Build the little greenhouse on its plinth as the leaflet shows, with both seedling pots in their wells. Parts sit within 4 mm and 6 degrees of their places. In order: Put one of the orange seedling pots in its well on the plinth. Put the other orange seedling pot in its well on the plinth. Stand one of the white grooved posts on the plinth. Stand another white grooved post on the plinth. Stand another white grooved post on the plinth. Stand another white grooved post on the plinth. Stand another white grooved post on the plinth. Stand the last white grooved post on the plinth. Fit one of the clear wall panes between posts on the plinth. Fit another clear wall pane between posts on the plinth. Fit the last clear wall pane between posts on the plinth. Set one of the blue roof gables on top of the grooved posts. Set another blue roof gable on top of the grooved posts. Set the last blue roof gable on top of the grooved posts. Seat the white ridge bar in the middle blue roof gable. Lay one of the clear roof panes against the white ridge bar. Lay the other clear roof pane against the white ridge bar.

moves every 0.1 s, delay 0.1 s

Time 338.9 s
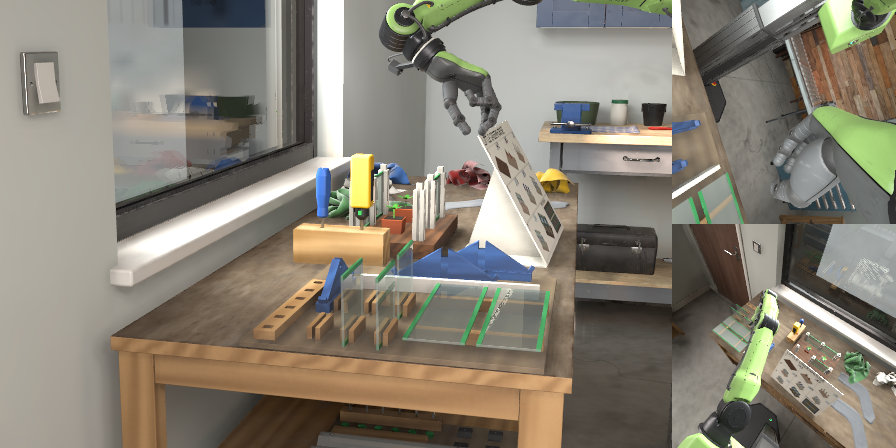C511 R562541654515587453598494519016t515532624i523562625m507562625r490540566e592473693

B574498478
B574499479
B574499479
B573498477
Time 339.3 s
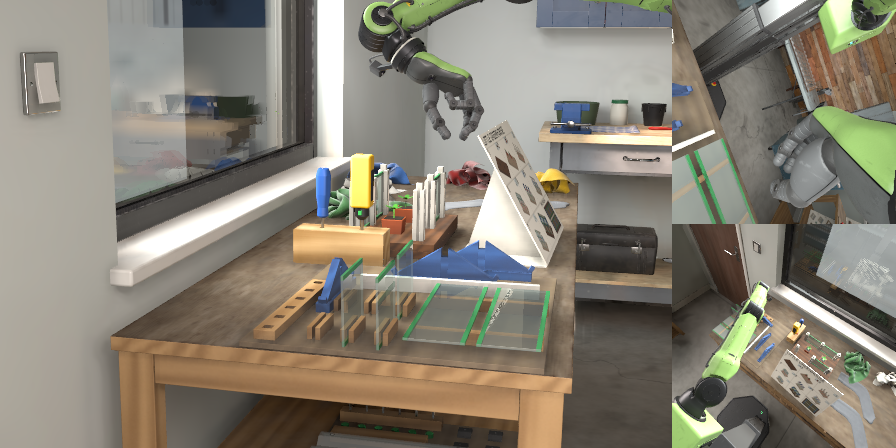C511 R551541634511587452599494513016t515532624i523562625m507562625r490540566e583473671

B572498476
B570498479
B568499481
B565499481
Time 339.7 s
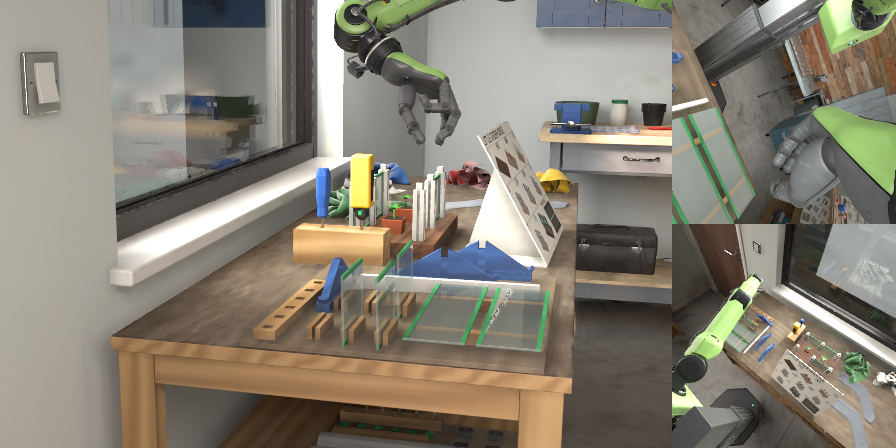C511 R539541616508587451600494506016t515532624i523562625m507562625r490540566e574473651

B562499481
B558499482
B554499484
B549499485
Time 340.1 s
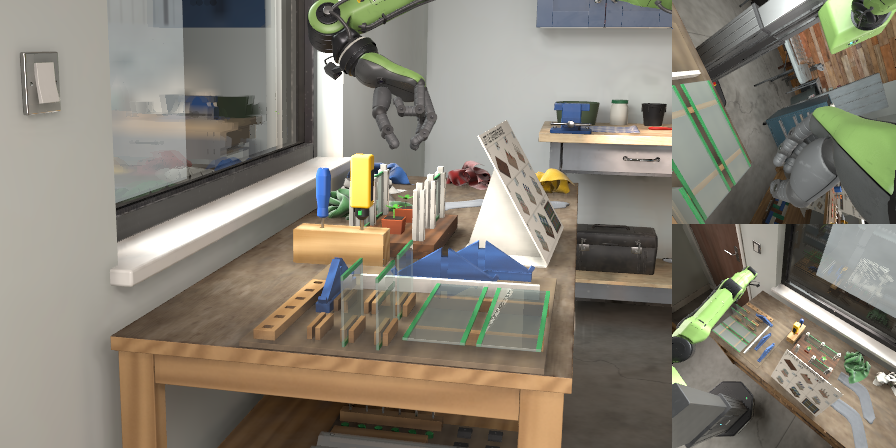C511 R528541601506587451600494500016t515532624i523562625m507562625r490540566e565473634

B544499486
R501499500 B539499489
B534499491
B528500493
